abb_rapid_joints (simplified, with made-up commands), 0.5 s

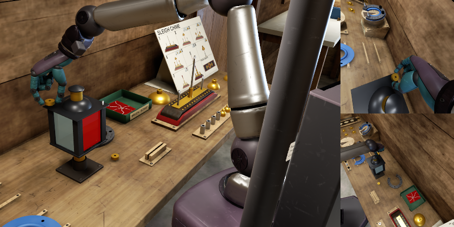R joints 7 28 37 86 9 41 -43, 545 265 235, -1 0 -100, 49 87 0, 15, tips 11 25 125, 20 67 125, 7 45 70, -10 42 61, -21 40 56. Torso joints 646. Camera -295 596 665, 65 -60 -46, -64 -76 8
MoveAbsJ [7.2,27.6,37.3,86.3,8.6,41.4,-43.0], v10, fine, tool0;
g_MoveTo 15.4;
Set_thumb [11.3,25.2,124.7];
Set_index [19.9,66.6,125.0];
Set_middle [6.9,44.6,69.9];
Set_ring [-9.9,42.4,61.4];
Set_little [-21.2,40.4,55.8];
Set_torso [645.6];

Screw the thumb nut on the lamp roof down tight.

g_MoveTo 0.0;
Set_thumb [8.5,41.4,123.7];
Set_index [24.9,49.7,123.0];
Set_middle [6.9,44.5,69.0];
Set_ring [-9.9,42.3,61.4];
Set_little [-20.8,40.4,55.9];
